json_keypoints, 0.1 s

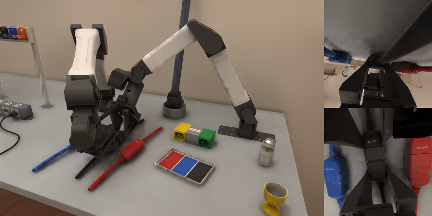R 321 -115 19, -31 -2 -95, 5 100 -3, 38. L 260 -111 17, 76 -6 -64, 8 100 0, 37. Camera 862 268 445, -85 -32 -42, -35 94 0
{"right": {"points": [357.3, -113.0, 133.0, 319.2, -143.7, 19.8, 322.0, -86.3, 17.9]}, "left": {"points": [168.3, -103.1, 94.5, 262.3, -82.3, 17.4, 257.5, -139.3, 17.3]}}

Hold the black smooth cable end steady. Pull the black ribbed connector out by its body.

{"right": {"points": [362.2, -116.5, 133.6, 322.8, -141.0, 20.4, 328.9, -93.8, 18.1]}, "left": {"points": [168.3, -103.7, 94.4, 261.6, -87.2, 17.1, 258.6, -134.3, 17.9]}}
